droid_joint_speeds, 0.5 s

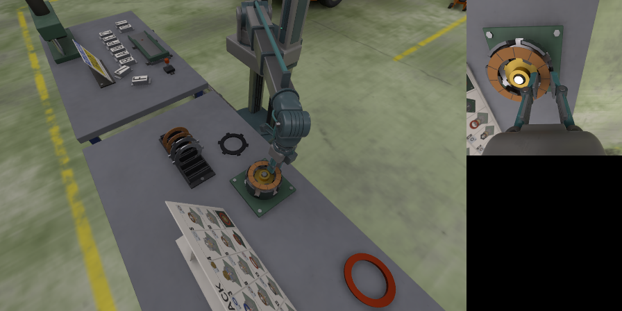R joints -58 95 206 206 -3 -99 -33, 513 715 95, 1 -10 -100, -100 -2 -1, 21. Torso joints 599. Base. Camera 862 976 735, -33 -49 -81, -82 58 -2

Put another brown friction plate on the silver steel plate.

[0.00, 0.00, 0.000, 0.000, 0.00, 0.00, 0.00, 0.62, 0.000, 0.000, 0.000, 0.000]
